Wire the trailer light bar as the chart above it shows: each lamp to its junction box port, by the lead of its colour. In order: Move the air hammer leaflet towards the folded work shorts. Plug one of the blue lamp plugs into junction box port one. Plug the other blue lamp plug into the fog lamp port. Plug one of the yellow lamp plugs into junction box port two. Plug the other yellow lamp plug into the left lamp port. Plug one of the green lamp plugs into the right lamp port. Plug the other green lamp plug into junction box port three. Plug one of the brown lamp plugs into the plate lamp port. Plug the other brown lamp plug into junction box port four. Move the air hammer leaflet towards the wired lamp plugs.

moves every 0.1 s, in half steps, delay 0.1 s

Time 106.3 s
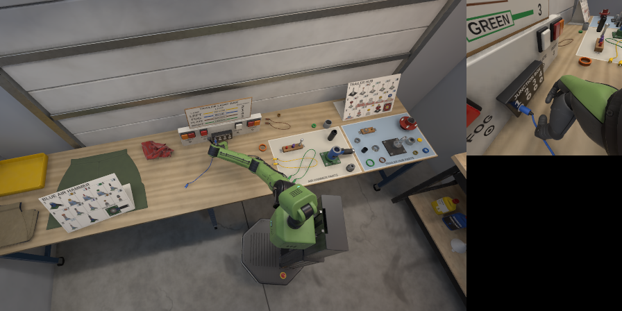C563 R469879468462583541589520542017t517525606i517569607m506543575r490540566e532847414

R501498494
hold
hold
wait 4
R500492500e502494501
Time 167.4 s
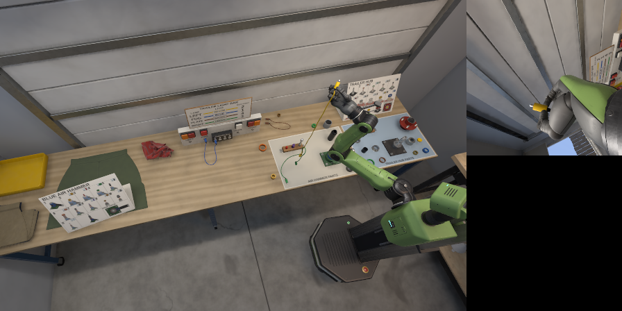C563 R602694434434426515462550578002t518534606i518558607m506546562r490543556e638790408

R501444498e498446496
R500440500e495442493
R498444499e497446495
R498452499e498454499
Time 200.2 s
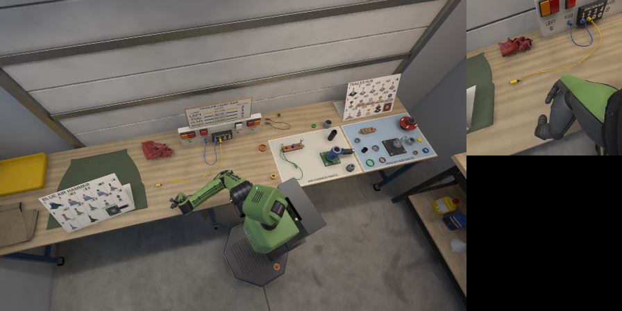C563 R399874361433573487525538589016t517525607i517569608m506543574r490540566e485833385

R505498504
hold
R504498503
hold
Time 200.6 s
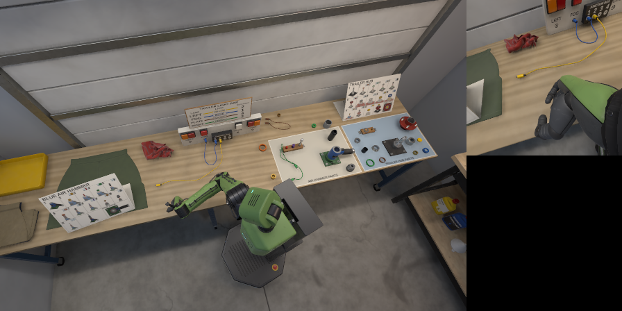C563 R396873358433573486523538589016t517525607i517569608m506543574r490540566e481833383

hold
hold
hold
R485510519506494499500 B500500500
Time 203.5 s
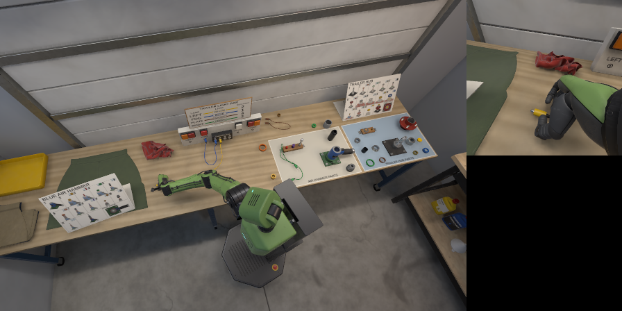C563 R368892400457590495489500599016t517525607i517569608m506543574r490540566e463825382

R500524500496500500500
R500518500
hold
R500504500500500500500
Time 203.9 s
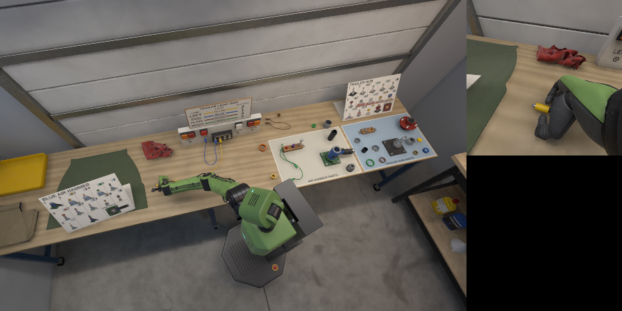C563 R368897400457590492489503599016t517525607i517569608m506543574r490540566e461826379

Rt500504500i500496500
Rt500505500
Ri500495501
Ri500496501
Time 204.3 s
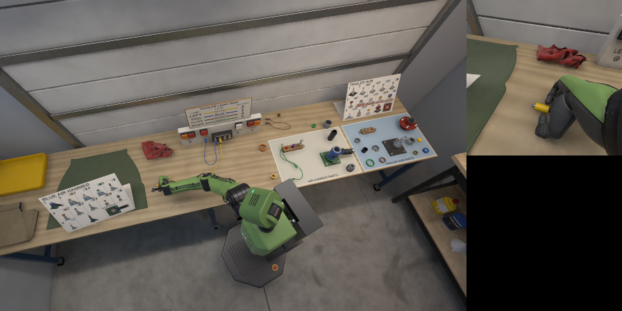C563 R368897400457590492489504599014t517527607i517567607m506543574r490540566e461826379

Rt500502500i500496501
Ri501495500
R501504497t501502500i501495500
Rt501503500i501495500
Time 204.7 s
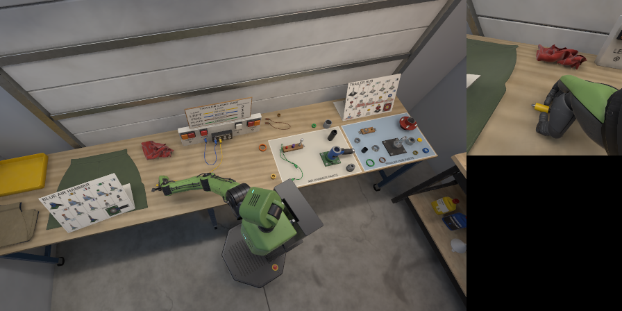C563 R368897401457590492489504599007t517531607i518562608m506543574r490540566e461826379

Rt500503500i500495500
Rt500499499i500499499
Rt500501498i500497498m500500499r500500499
Rt501504497i501496497m500500497r500500497
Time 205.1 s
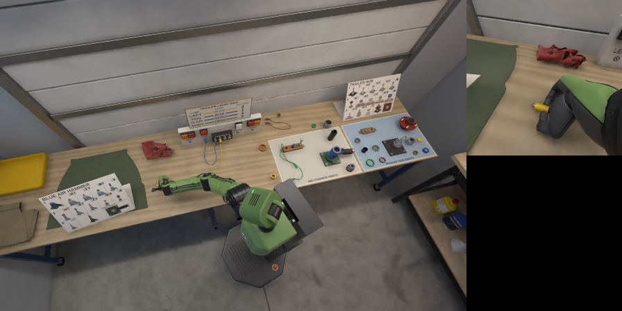C563 R368897400457590492489504599004t517532607i518559608m506543574r490540566e461826379

Rt501506497
Ri501495499m500500497r500500497
Rt500504499m500500497r500500497
Rt500501500i500497500m500500497
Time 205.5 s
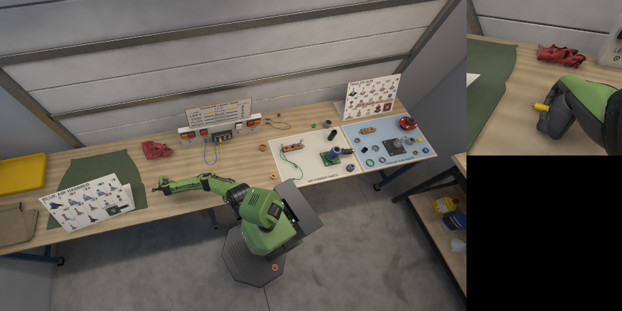C563 R368897400457590492489504599003t518533605i519559607m506543571r490540563e461826379

Rt500502499i500496499m500500497r500500497
R500498500t500505498i500494498m500500497r500501497
R500484500503500501500t501510495i502490495r500501498
R500468500505502502500t501513493i503487492m500501498r500501499
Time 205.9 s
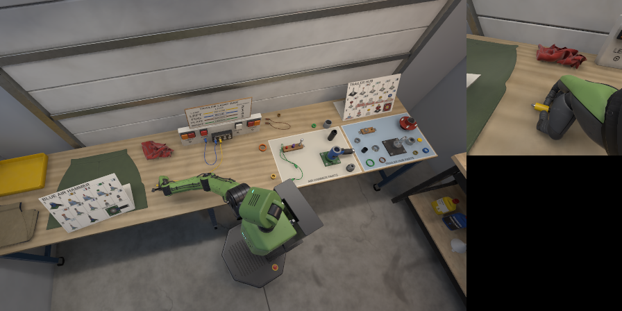C563 R368897400457590492489504599003t518533606i518559608m506543567r490541559e461826379

R506452499506508503500t501509496i502491495m500501498r500501498
R516444496506514506500t500507497i501493496m500501498
R531440490503524510500t501508496m500501498r500501498
R543438486500530513500t501510495i502491495r500501499
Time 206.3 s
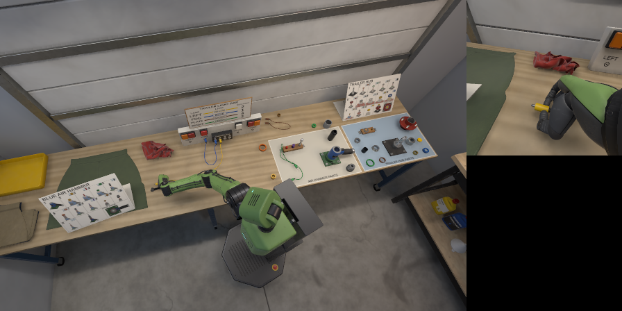C563 R370888400455589497494500600003t518534606i519558607m506544564r490542557e464824384

R551440481500532516500t501511494i502489494
R553444481500530516500t501513493i502487492
R551452481501526515500t502515492i503485491
R544458485500522513500t502516491i502484490
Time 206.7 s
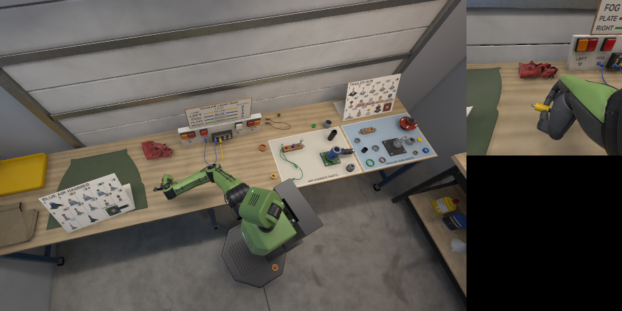C563 R378877398447584507513500599003t517534606i518558607m506545563r490543556e470821392

R527476490
R510492497501506502500t503516491
R500500500500502500500t503515492i502486491
Rt503510495i501490495m500500499
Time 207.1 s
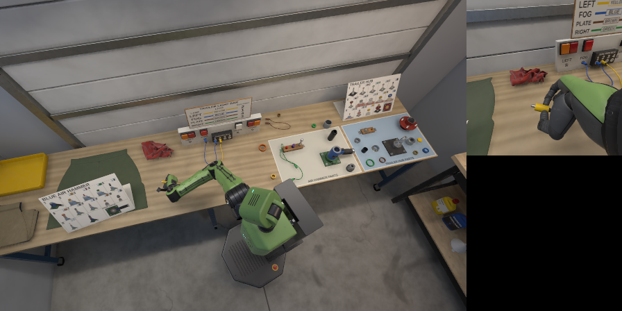C563 R386870395442580514525501597002t517534606i520557607m506545563r490543556e472820395

Rt502506497i500493497r500501499
B500500498
Ri500493496 B502500489
Rr500500501 B505500475
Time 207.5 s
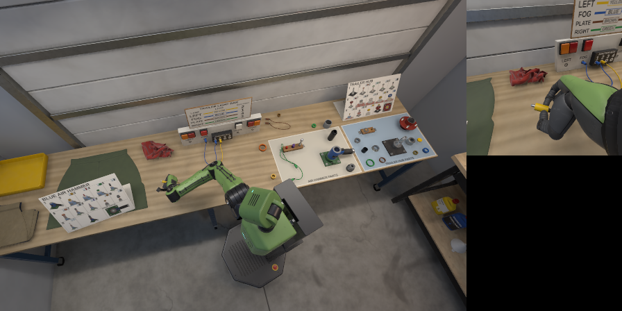C563 R385870395442580515526501597003t518534606i518558608m506545562r490544555e472820394

R501500502 B507500459
B509500446
B511499436
R501500502 B513499429
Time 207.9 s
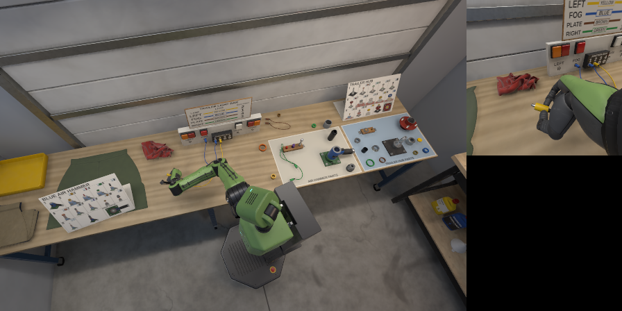C563 R391870407443580520534501594003t518534606i518558608m506545562r490544556e479820400

B514499426
B514499426
B513499428
B512499434
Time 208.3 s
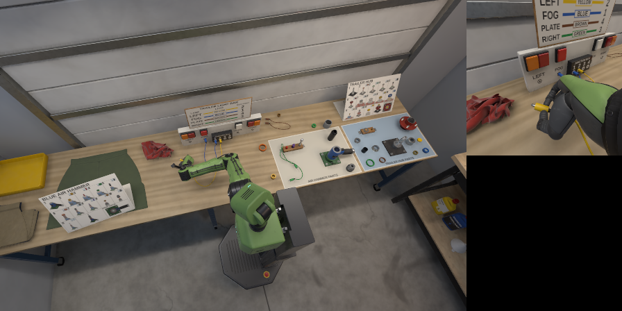C563 R413870436449580532555501584003t518534606i518558608m506545562r490544556e495820408

B510499442
B508500455
R500498497 B506500469
B503500484
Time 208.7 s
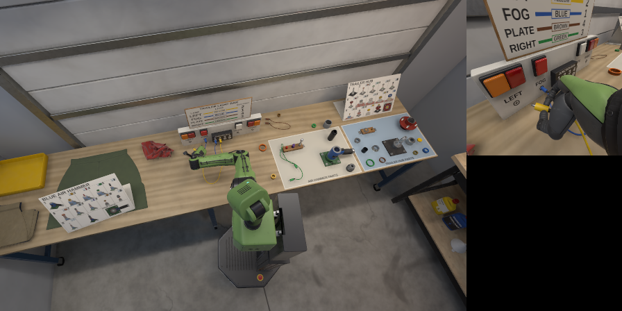C563 R431870453455580540567501574003t518534606i518558608m506545562r490544556e508820412

R497498498
hold
hold
hold
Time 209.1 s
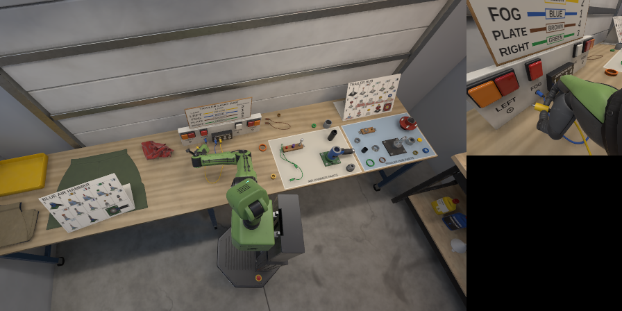C563 R436870456457580542571501571003t518534606i518558608m506545562r490544556e510820413

R500502500 B500500500
R500510500e500510500
R500524500e500526500
R500540500e500540500
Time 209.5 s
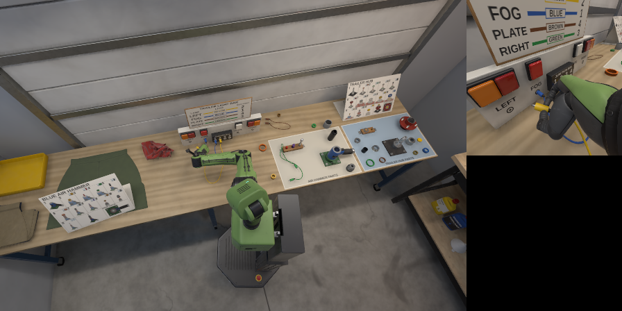C563 R436870456457580542570501571003t518534606i518558608m506545562r490544556e510821412

R498552499e499548497
R498560499e500552496
R499554497e499548497
R499548497e500546500
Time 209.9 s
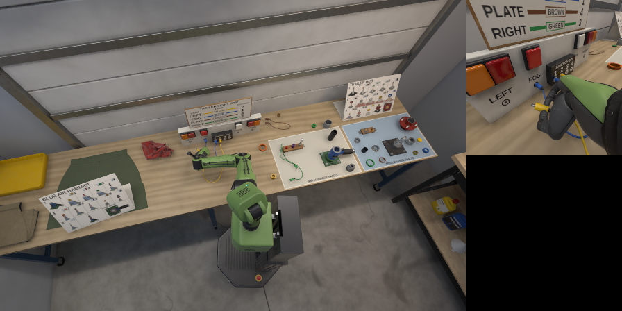C563 R436879457457580541570502571003t518534606i518558608m506545562r490544556e510830412

R498546499e500546500
R500544500e500544500
R500534500e501542503
R498520499e501526503
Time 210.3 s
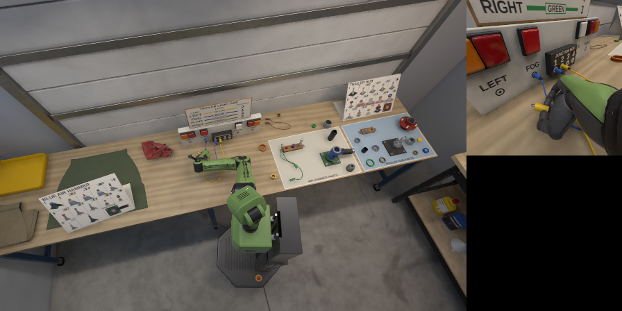C563 R436891456456580541570502571003t518534606i518558608m506545562r490544556e510840412

R498506499
hold
hold
hold
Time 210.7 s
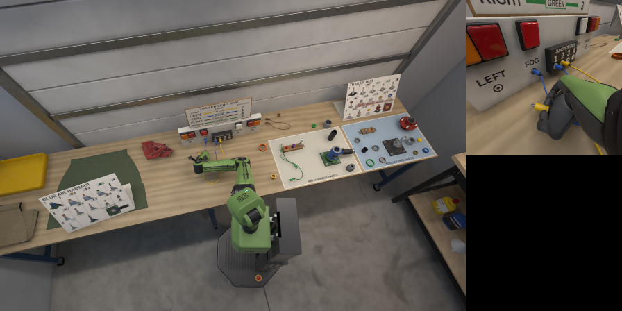C563 R436893456457580542571501571003t518534606i518558608m506545562r490544556e510844413

R499498502500502500500
R490488513499512502500
R478478524498524503500
R469474535495534504500
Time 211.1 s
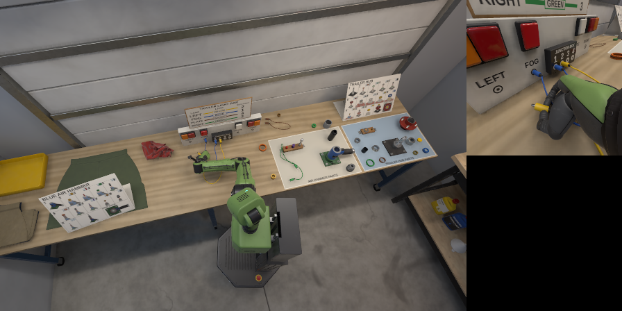C563 R435892458458580543573502568003t518534606i518558608m506545562r490544556e509844412

R465476537491540506500
R465484530488542509500
R467492519485540509500t500508496i502490494m500500501
R468498506485534509500t500510496i502489493
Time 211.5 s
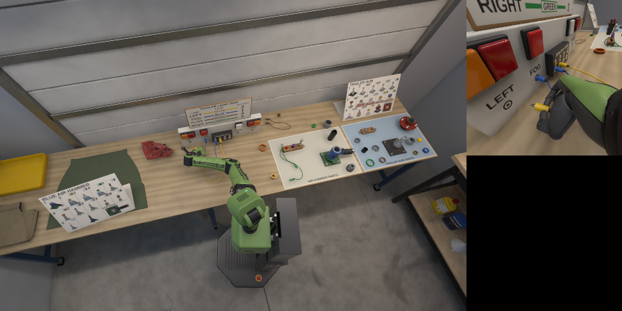C563 R429888464466580548587507549003t518534606i518558608m506545562r490544556e491845409

R468500494486528508500t500509496
R470500488487522506500t501510495
R475498487490518505500t501506497i502493496m500500499
R486498492495510504500
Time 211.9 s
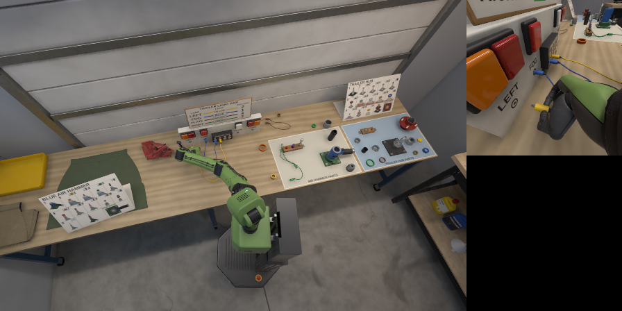C563 R422888465472584546595518524003t517534606i518558607m506545563r490544556e476842405

R495500497
hold
hold
hold
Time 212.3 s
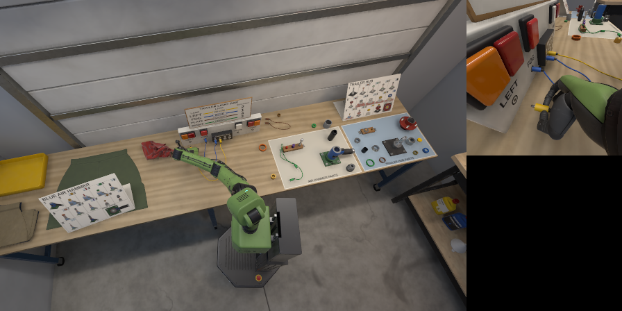C563 R420888464473585545596520520003t517534606i520558607m506545562r490544556e473841405

hold
R503504507500502500500
R504508517497504501500
R500506523499504502500
R495502527498502503500
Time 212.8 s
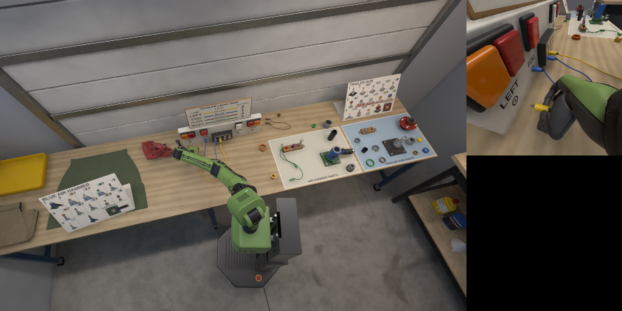C563 R420889465474585545596520518003t517534606i520558607m506545562r490544556e472841405

R495498527500500504500
R495498523500500504500
R496500518
R497498517500500504500
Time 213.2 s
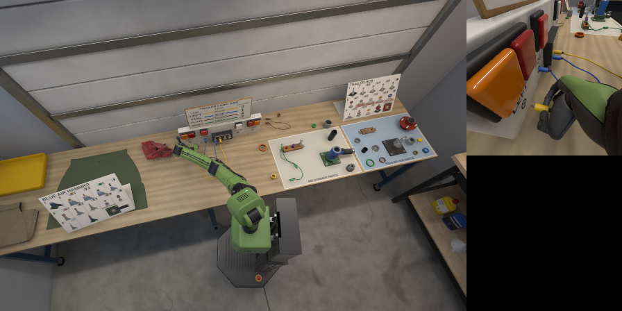C563 R419889471472585545596523517003t517534606i520558607m506545562r490544556e470838406

R496498514
R497498512
R496498510499500502500
R497496508499500502500
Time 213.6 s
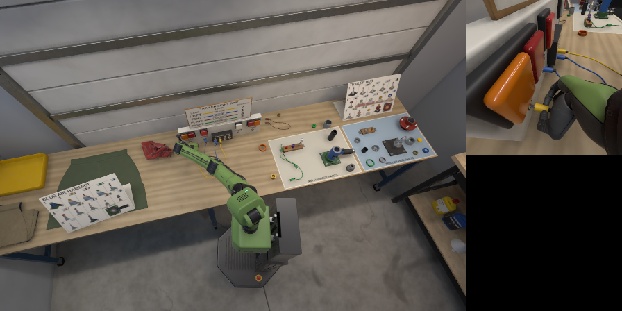C563 R418889474470584544595525517003t517534606i520558607m506545562r490544556e468835406

R495494508501500503500t502507497i500492496m500500501
R493494512501500503500t503509496i501490494
R493494515500500504500t503511495i502488493
R494496517500500504500t504513493i503487492
